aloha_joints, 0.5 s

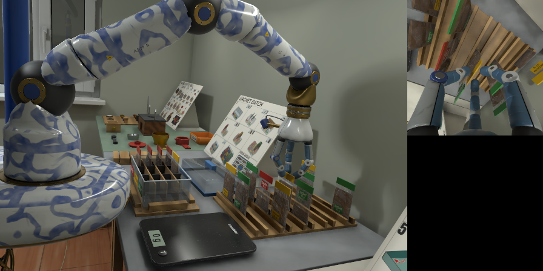R joints 1 51 24 68 -19 64 8, 644 146 118, 1 1 -100, 97 26 1, 22, tips 0 -19 147, 17 10 146, -16 9 147. Torso joints 513. Base. Camera 316 -609 367, 11 97 -21, 99 -10 9
[0.019, 0.891, 0.424, 1.182, -0.337, 1.113, 0.143, 0.16, 0.000, -0.019, 0.147, 0.017, 0.010, 0.146, -0.016, 0.009, 0.147, 0.513, 0.000, 0.000, 0.000]

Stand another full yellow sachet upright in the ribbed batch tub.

[0.018, 0.903, 0.419, 1.194, -0.341, 1.087, 0.146, 0.13, 0.000, -0.016, 0.147, 0.015, 0.009, 0.146, -0.014, 0.008, 0.147, 0.513, 0.000, 0.000, 0.000]
